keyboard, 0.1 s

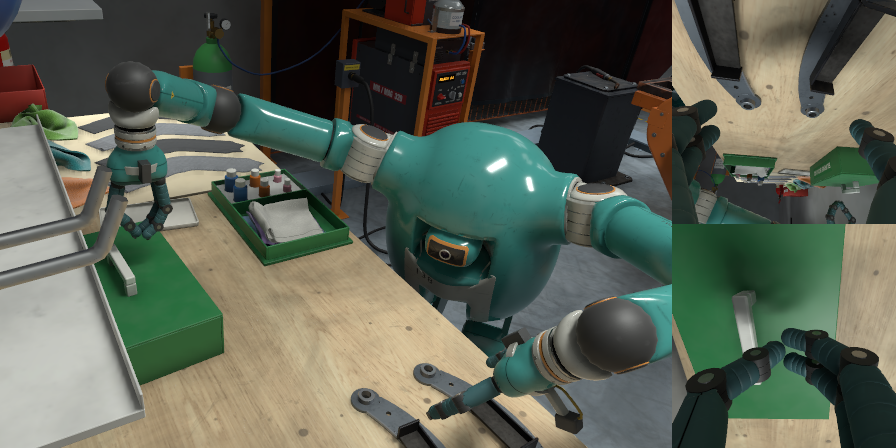R -284 496 787, -4 100 -4, 83 6 56, 0, tips 0 -8 144, 12 6 145, -12 7 145. L 219 546 524, -36 82 44, -78 0 -63, 110, tips 0 64 146, 12 -62 147, -12 -63 147. Base. Camera 654, 4 51 86, 100 -7 0

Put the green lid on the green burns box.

R> a3 f1 s4 z14 thumb 0 -2 0 index 0 2 0 middle 0 1 0
